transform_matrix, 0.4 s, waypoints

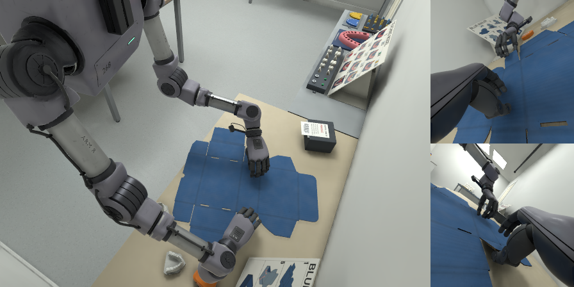R 487 -115 32, 20 61 -77, 24 73 64, 43, tips 15 17 124, 23 76 125, 5 76 125, -13 76 122, -34 77 109. L 472 97 24, 13 -26 -96, -43 86 -29, 26, tips 15 -27 124, 22 -68 126, 5 -68 125, -13 -69 122, -33 -70 110. Base. Camera 479 -512 944, -16 59 -79, 96 29 3
right matrix: -0.949 0.240 0.202 0.487 0.314 0.728 0.609 -0.115 0.000 0.642 -0.767 0.032; gripper: 0.043; thumb: 0.015 0.017 0.124; index: 0.023 0.076 0.125; middle: 0.005 0.076 0.125; ring: -0.013 0.076 0.122; little: -0.034 0.077 0.109
left matrix: -0.894 -0.429 0.126 0.472 -0.448 0.855 -0.260 0.097 0.004 -0.289 -0.957 0.024; gripper: 0.026; thumb: 0.015 -0.027 0.124; index: 0.022 -0.068 0.126; middle: 0.005 -0.068 0.125; ring: -0.013 -0.069 0.122; little: -0.033 -0.070 0.110
base: 0.000 0.000 0.000

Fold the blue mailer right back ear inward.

right matrix: -0.950 0.238 0.201 0.482 0.312 0.727 0.611 -0.065 0.000 0.644 -0.765 0.062; thumb: 0.015 0.018 0.125; ring: -0.014 0.076 0.122
left matrix: -0.897 -0.423 0.129 0.467 -0.442 0.857 -0.263 0.100 0.001 -0.293 -0.956 0.012; gripper: 0.052; thumb: 0.008 -0.002 0.124; index: 0.022 -0.069 0.126; middle: 0.005 -0.068 0.126; ring: -0.013 -0.070 0.122
